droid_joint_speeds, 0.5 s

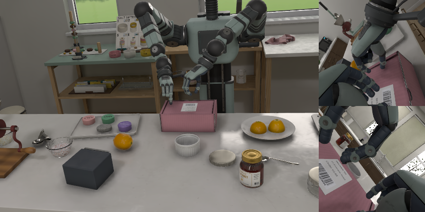R joints 134 20 19 108 0 33 -30, 628 -149 102, 46 10 -88, 86 19 47, 15, tips 13 19 106, 13 57 105, 5 37 62, -8 34 55. L joints 125 2 41 73 7 -27 -50, 594 -63 130, 4 -6 -100, -50 86 -7, 21, tips 13 -22 104, 17 -56 106, 4 -55 105, -10 -56 102. Torso joints 739. Base. Camera 1943 112 655, -90 -21 -39, -19 98 -10

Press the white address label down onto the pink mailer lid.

[0.58, 0.31, -0.29, 0.06, -0.06, -0.89, -0.30, 0.84, 0.000, 0.015, -0.003, 0.000, 0.000, 0.000, 0.000, 0.000, 0.000, 0.000, 0.000, 0.000, 0.39, 0.51, -0.11, 0.61, 0.11, 0.43, 0.21, 0.74, 0.000, 0.000, 0.000, 0.000, 0.000, 0.000, 0.000, 0.000, 0.000, 0.000, 0.000, 0.000, 0.000, 0.000, 0.000, 0.000]
